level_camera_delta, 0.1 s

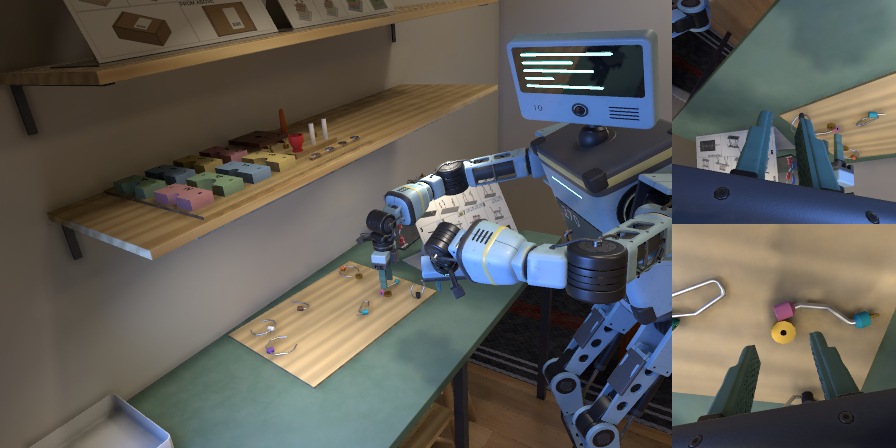R 64 850 1442, 0 100 0, 39 0 92, 45. L 197 688 1112, 10 84 53, -99 3 13, 22. Base. Camera 916, -5 40 92, 99 12 0

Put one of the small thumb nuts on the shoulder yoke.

R500529500501506501500 L500500500500500500500 B500500500
